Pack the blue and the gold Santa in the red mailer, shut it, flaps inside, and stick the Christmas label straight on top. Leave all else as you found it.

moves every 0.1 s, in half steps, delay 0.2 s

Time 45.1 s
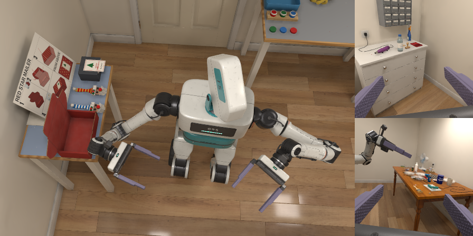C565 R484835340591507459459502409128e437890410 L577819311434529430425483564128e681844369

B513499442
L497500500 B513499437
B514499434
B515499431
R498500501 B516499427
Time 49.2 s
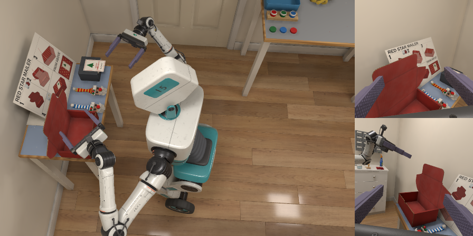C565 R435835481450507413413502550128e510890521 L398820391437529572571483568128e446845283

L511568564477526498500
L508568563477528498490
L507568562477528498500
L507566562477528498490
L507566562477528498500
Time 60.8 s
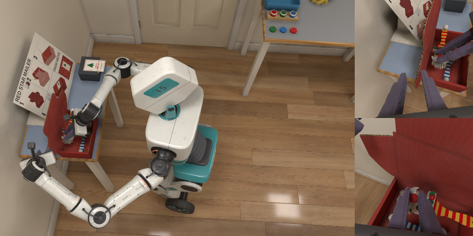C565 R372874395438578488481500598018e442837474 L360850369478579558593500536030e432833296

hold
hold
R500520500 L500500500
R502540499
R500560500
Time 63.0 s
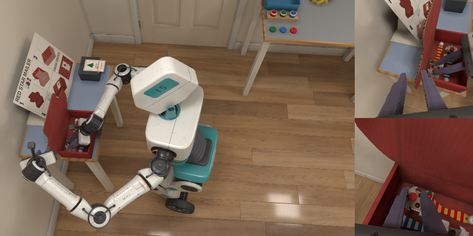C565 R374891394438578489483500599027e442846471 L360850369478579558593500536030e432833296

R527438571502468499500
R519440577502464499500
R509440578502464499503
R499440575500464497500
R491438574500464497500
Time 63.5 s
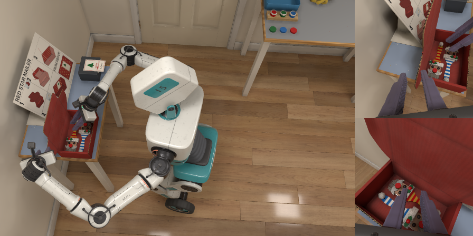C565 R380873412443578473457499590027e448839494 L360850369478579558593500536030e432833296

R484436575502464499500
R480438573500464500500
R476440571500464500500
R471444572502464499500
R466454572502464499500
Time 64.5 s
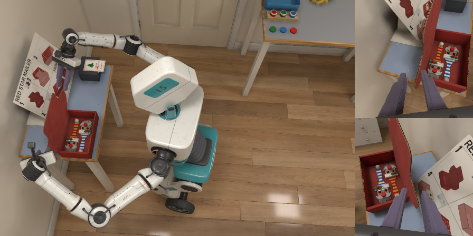C565 R367848449471578445412501547030e452829502 L360850369477579558593500536030e432833296

hold
hold
hold
hold
R498514491 L500512510
R496528480500500500470 L502528522500500500470
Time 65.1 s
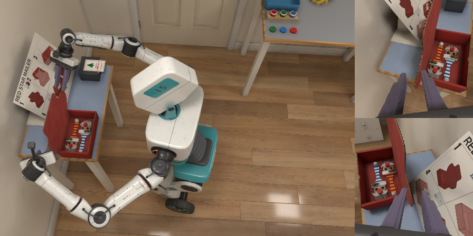C565 R365850450472579445411500545030e451829499 L360850369478579558593500536030e432833296

R497538471 L504540530
R500540469500502500500 L504542530
R506526479500510500500 L509526521500490500500
R514516491502520499500 L516510507499480498500
R518514490502528499500 L521502506502472499500
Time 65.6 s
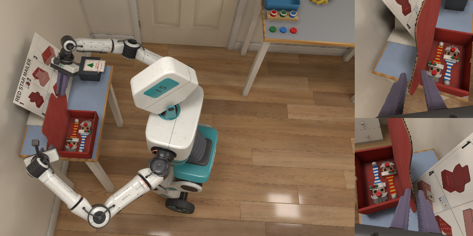C565 R364857445471578445411500546005e450833500 L361857375477579557593500536031e432835296

R518514488502534499500 L521502506500466500500
R517514486502538496500 L518502509499464498500e514488486
R513514484502538496500 L514502511499464498500
R509514485502536496500 L510502512499464498500
R507514487502534496500 L507502512500464497500
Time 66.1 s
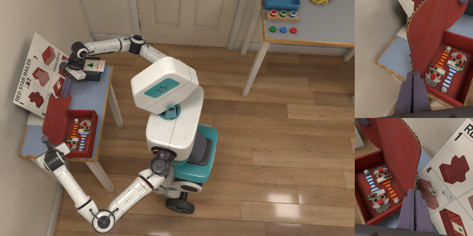C565 R369857443456578455428499569002e456836509 L366858376462578549579500561002e437835291

R504514486502534496500 L504502512500464497500
R503514487501536494500 L504502512500464497500
R503514487501536494500 L504502512500464497500
R503514487502536496500 L504502512499466498500
R503516487502536496500 L504502512499466498500
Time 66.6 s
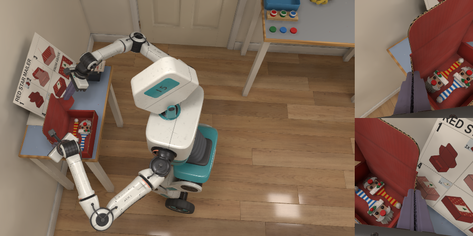C565 R371857440443578473456500590002e457832509 L368858379447578532552500585002e434832293

R502516490499536496500 L504504512500464497500
R507518489499536496500 L509506511500464497500
R512520490501536494500 L514508511499464496500
R521526491499534496500 L523514509501466494500
R529534492497530497500 L532522508502472490500e486484530
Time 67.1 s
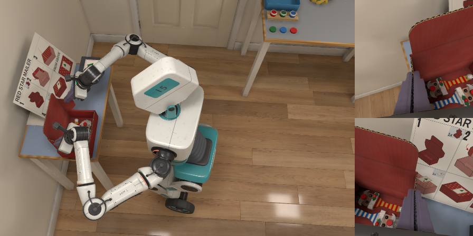C565 R373857437437577494490500600002e452828502 L370858381438578512519500598002e427828303

R545546495495518497500 L547536503504484479500e493498513
R550556498495506497500 L554546500504496473500e501510494
R546560499496500495500 L548552499504502473500
R536558499498500494500 L538548500504502476516
R518544500 L522536498
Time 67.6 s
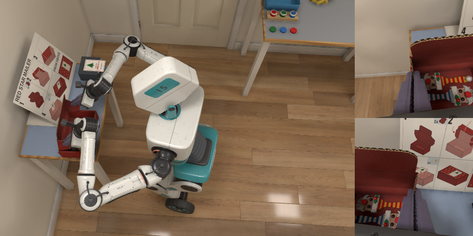C565 R382861435431573505511503599003e452829501 L379863383441581501499498600003e424826309

L507522499503502487500
R498522501
hold
hold
L502498499
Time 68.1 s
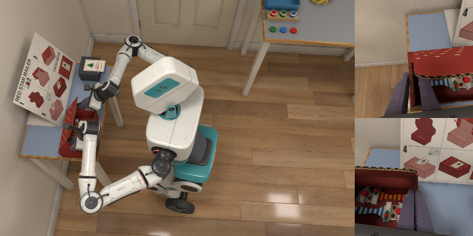C565 R387866435430572504511505599002e453832503 L385869382448586503499496600019e424828308

R498522501 L522482492
R501526502 L540466480500502500500
R508536501500498497500 L528468449500514500500
R514548501503496503500 L499482426500526500500
R517562502505496509500 L464496447499532498500
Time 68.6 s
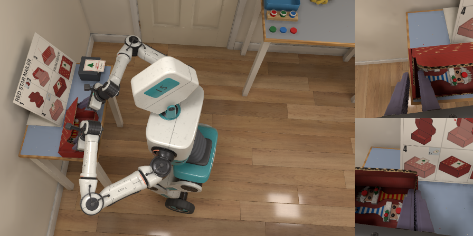C565 R387867435430572504511505599002e453832503 L390865380450586504500496600019e426827306

R517568502504498512500 L435506483499536498500
R513564503503498510500 L422510502498538501500
R508552504502500509517 L424510502498538501497
R503536503 L431510507500538503500
R504522505 L437510515500538503495
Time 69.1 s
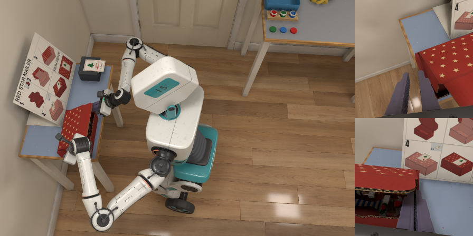C565 R392878434420559503506503600002e454840507 L380863370453587518531497595019e436832292

R521504506 L446512519500536503500
R543492514500498497500 L454512522500536503496
R538490546505488493500 L461516532500538503500e481504524
R519484574510478487500 L469518541500538503500
R500452557511472486500 L478518546500536503500
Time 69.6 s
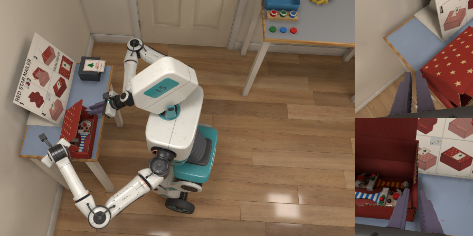C565 R398881436419558503506503600019e456843509 L364866374462586533562497578009e432835296

R489420522513470484497e542434533 L484520547498536501491
R480410501515470483500e518432509 L488518539500532500500
R479416494513470484500e505446496 L491514530501524502500
R481434490510472487500e497462490 L495506517500512503500
R484452487508478491500e491472486
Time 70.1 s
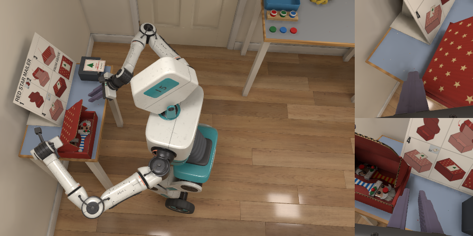C565 R397866447428569491481492598019e470829523 L357871385475586544585498553000e425837305

R491474492
R497492500502498499500 L500502500
hold
R500502500500500500497
R499498498 L500500503500502500500
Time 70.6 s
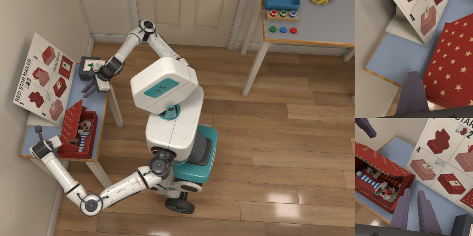C565 R394855445435575485465488593016e469823521 L357872387476586545588499548000e424837307

R499482496502496499500 L500504516500508500500
R499462493503490497500 L501510533500516500500
R496444485505486493500 L502518550500524500500
R493436475506484492500 L501520561500530500500
R489442458508482491500 L501520564500532500500
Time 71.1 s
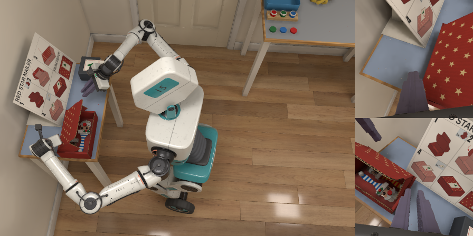C565 R394850444437576484461487591013e468821520 L357873391479586546591499542000e422837310

R486452445508480491500 L502520563498532501500
R484466433508482491500 L502522563500530503500
R483480429508482494500 L502526560501530502500
R485490427506484495500 L507538543500522500500
R493498434505486496500 L511546527498514501500
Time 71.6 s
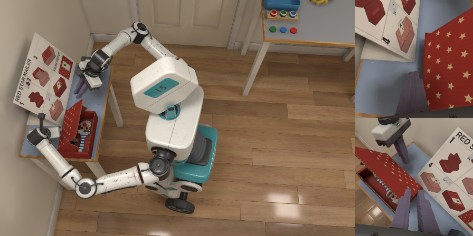C565 R391836431447582479445485582013e460811505 L357879408494587550599500514000e416839326

R510514453504490499500 L514534511
R526528479 L513516503
R531534493499498506500 L507502499
R529536497499500508500
R523534499501500507500
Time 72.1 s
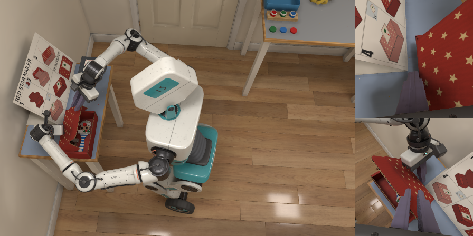C565 R392838417452585478436483575013e454809494 L360888415499587550600500501000e414843332

R516534500501500507500 L500502500
R510538500501500507500
R506542501501500507500
R503544500500500510500
R501546502503502513500e504512515
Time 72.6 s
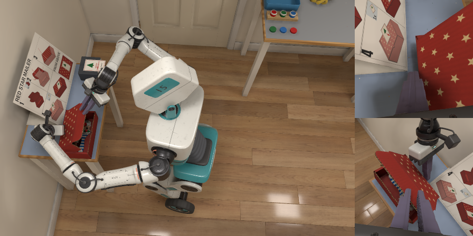C565 R399844416446581477437479575014e456812501 L360887415499587550600501502000e415843331

R498544501502502519500
R501542502502502522500
R506544501501502517500
R506548501500500513500
R498552501501500507500
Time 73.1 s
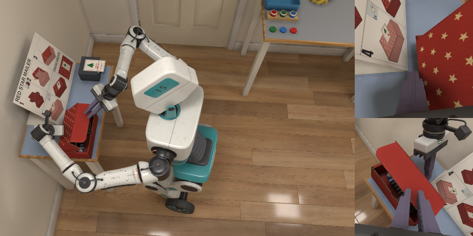C565 R402855416435573478441469574014e457816505 L360887415499587550600501502000e415843331

R488554502
R481550502
R481544502
R488544502
R496542501e497518503
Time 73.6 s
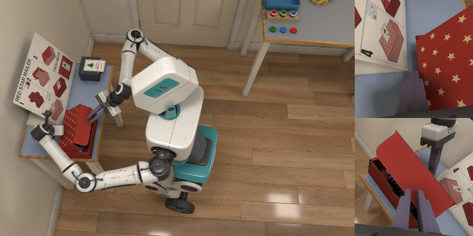C565 R401868416430568478443465574013e456823506 L360887415499587550600500502000e415843331

R498542501
R500540500
R503538500
R504534502
R506530501
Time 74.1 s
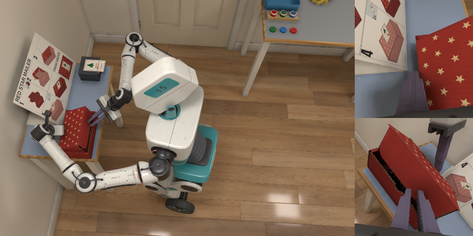C565 R401879416430568478443465574013e454829506 L360887415499587550600500502000e415843331

R507526499
R507520499
R506514501
hold
hold
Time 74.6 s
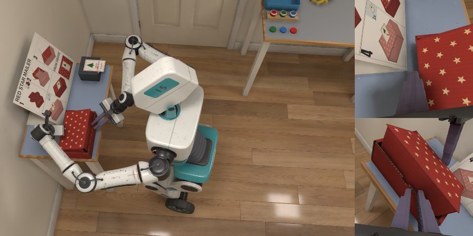C565 R403885416430568478443465574013e454833505 L360887415499587550600500501000e415843331

hold
R516500513496502495500 L494476499
R532498530490504490500 L496448498502498499500
R536494553482508484500e554496567 L522432495506494501500
R528496570478510479500 L554436487507490502500
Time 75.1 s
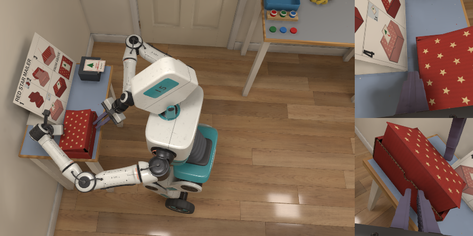C565 R406886418432570478443468576013e455834507 L359884415499587550600500502000e414842332

R519496577475512476500 L577446481508486501500
R512498581474512475500 L589460479510484500500
R507496582473512476500 L589476482510486500500
R508496579473512476500 L578490485507490499500
R508498579474512477500 L555516491504494499500
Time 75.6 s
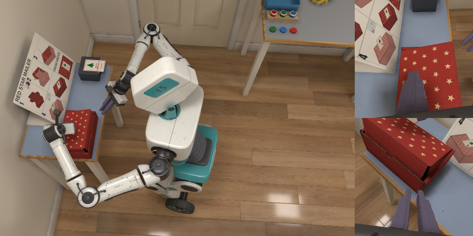C565 R412885438444576468448498585013e475835528 L377870411492583556599501514000e419839316

R506498577474512477500 L533540496e516510472
R505500576472512479500e572504521 L520548499e512514480
R505498573469512481503 L513544500
R506500570468512483500 L508542501
R506502567468512483504 L504538499
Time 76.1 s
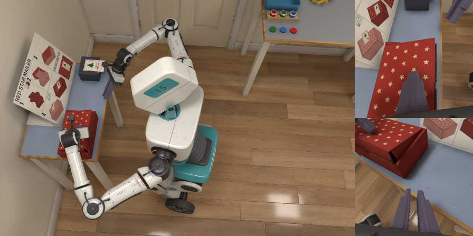C565 R413884460456576453461531587013e499838539 L389876410489581558598501518000e425842305

R503500564469514484500 L502530499
R502500563470514486500 L500522500
R502502560469512487500 L500512500
R502502560467514488503 L500502500
R502504560466514489500 L500484500
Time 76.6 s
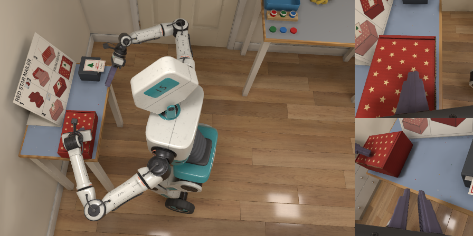C565 R414884478460566436478561576017e513841541 L390884410490581558598500517000e426846303

R501504558467514491500 L494462499
R500502557467514491500 L476446499503494500500
R500502557467514491503 L456444497506490501500
R500504557467514491500 L439450495507488502500
R500504557467514491500 L432458496507486502500
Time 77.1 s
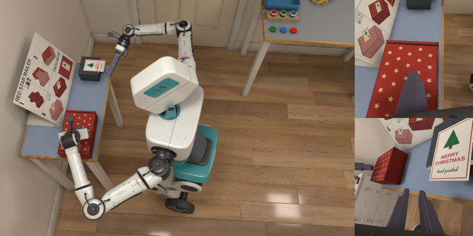C565 R414885493457549424493582556020e518843541 L388877409488581558598500519000e426843304

R500502557467514491500 L442466496506488501500
R500502557468514490500 L456474497506490501500
R501502548472512492500 L475484497
R499502537479508494503
R499502521489506496500
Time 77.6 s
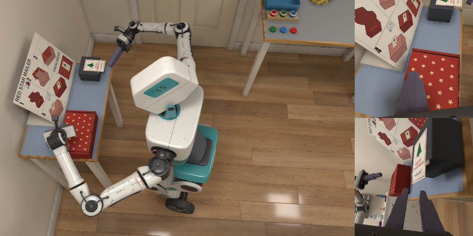C565 R414886511449526418509596525023e516847541 L372866408481577561595499530000e423840308

R499500506497502500500
hold
hold
hold
hold
R491502492494500502500
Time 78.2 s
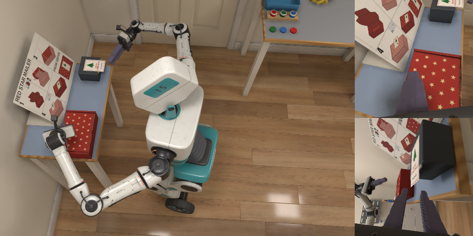C565 R414886514447521418511598518026e515849540 L371866408481577561595500530000e423840308

R483506485488500507500
R476508481485500510500
R474506477483500511500e469520494
R475502479485500510500
R476500483491502508500 L498500501
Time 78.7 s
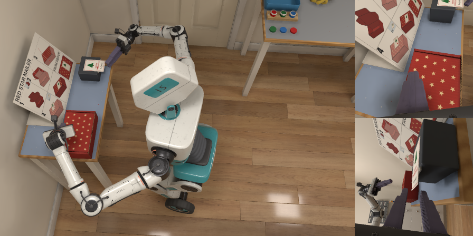C565 R410887511446510416506599508026e511852540 L371866408481577561595500530000e423840308

R480500488494502505500
R485500491495500504500
R492502494497500503500
R497500497
hold
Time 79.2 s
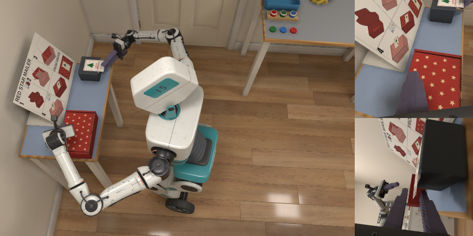C565 R405887507446500416500600500026e505856538 L371866408481577561595500530000e423840308

R500500500500500500474
R500500500
hold
hold
hold
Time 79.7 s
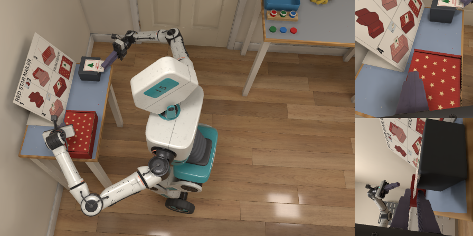C565 R405887507446500416500600500003e505857538 L371866408481577561595500530000e423840308

hold
R503480500
R504456499
R508438488
R507432474500500497500
R499450444
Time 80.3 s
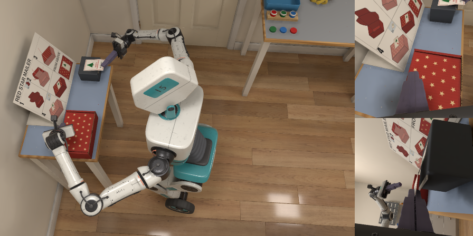C565 R405882507446500416500600500000e507855539 L371866408481577561595500530000e423840308

R490474418499498496500
R486494403499498496500
R486500400499500496500
R486502400499500496500
R486502403499500496500e480500498
